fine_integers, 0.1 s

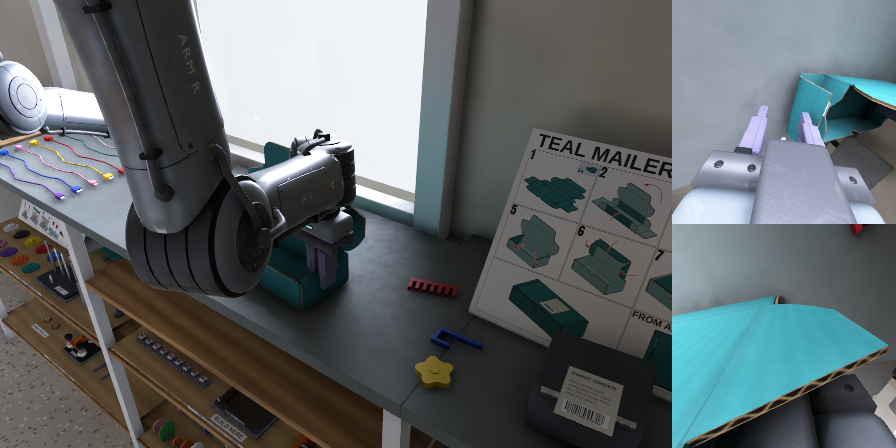R 373 -128 41, 1 -1 -100, -6 -100 1, 12. L 393 173 48, -2 -44 -90, -6 -90 44, 44. Base. Camera -153 -593 565, 66 54 -52, 63 -78 -2
37252,-12833,4107,31333,-986,110,1185,39270,17255,4850,26837,-824,-86,4433,0,0,0

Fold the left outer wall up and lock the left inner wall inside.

36844,-12859,3366,31347,-918,23,498,38788,14483,5526,26405,-795,-162,4473,2,5,1
